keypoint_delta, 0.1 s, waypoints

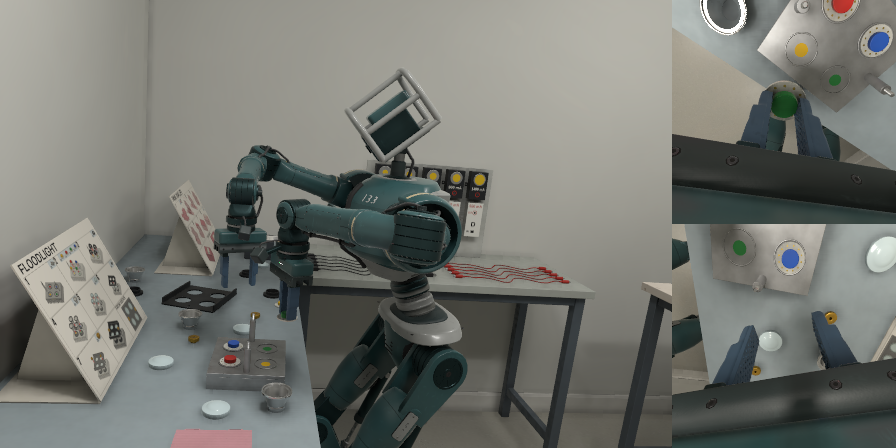R -190 397 1197, 1 100 -2, -88 0 -47, 55. L -64 414 1077, 0 100 1, -50 0 86, 24. Base. Camera 574, 2 20 98, 100 -9 0

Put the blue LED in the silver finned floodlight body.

R485513597504499484492500514 L463535569502500492492501509 B500500500
